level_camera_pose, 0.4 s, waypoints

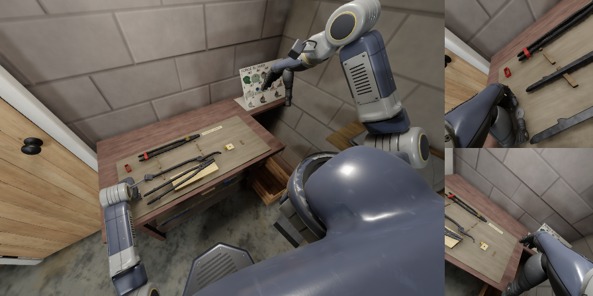R 181 274 463, 0 100 0, -51 0 86, 96, tips 15 -12 123, 21 106 124, 4 106 125, -13 107 122, -28 104 102. L -390 659 277, 0 100 0, 62 0 -78, 16, tips 17 -25 107, 17 -69 108, 6 -43 74, -10 -40 66, -22 -40 60. Base. Camera 668, 0 77 64, 100 0 0
R545569366500600500449500586096t500500500i500500500m500500500r500500500l500500500 L402665319500600500562500422016t500500500i500500500m500500500r500500500l500500500 B500500500

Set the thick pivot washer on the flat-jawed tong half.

L402666319500600500563500422012t500495500i500504501
